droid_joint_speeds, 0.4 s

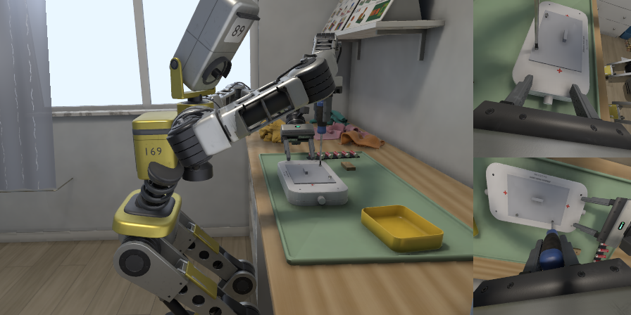R joints 115 0 -82 70 111 -105 -130, 412 56 208, 0 1 -100, -40 91 1, 29. L joints 111 70 -115 120 135 -50 -61, 367 142 63, 0 -75 -66, -100 0 0, 70. Torso joints 232. Base. Camera 136 -999 383, 1 96 -27, 100 -2 -2

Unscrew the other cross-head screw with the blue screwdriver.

[0.19, -0.01, -0.22, -0.05, 0.23, 0.11, 0.70, 1.00, 0.00, 0.00, 0.00, 0.00, 0.00, 0.00, 0.00, 0.37, 0.002, 0.000, 0.000, 0.000]
